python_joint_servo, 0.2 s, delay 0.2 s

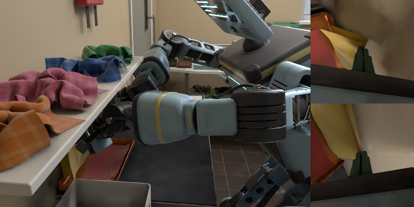R joints 138 -4 -116 77 -127 75 16, 676 29 131, 85 -19 -49, 48 -11 87, 2. L joints -44 135 64 87 94 -18 -80, 719 207 134, 71 -49 -50, 41 -28 87, 2. Torso joints 386. Base. Camera 549 936 498, -9 -94 -34, -100 10 -1
right.servo_j([2.410, -0.072, -2.028, 1.351, -2.213, 1.317, 0.282])
right.gripper.move(0.002)
left.servo_j([-0.764, 2.351, 1.117, 1.521, 1.642, -0.316, -1.389])
left.gripper.move(0.002)
torso.move(0.386)
base.move(0.000, 0.000, 0.000)

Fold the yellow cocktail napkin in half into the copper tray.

right.servo_j([2.400, -0.085, -2.028, 1.328, -2.207, 1.314, 0.269])
right.gripper.move(0.005)
left.servo_j([-0.782, 2.348, 1.125, 1.509, 1.662, -0.311, -1.424])
left.gripper.move(0.000)
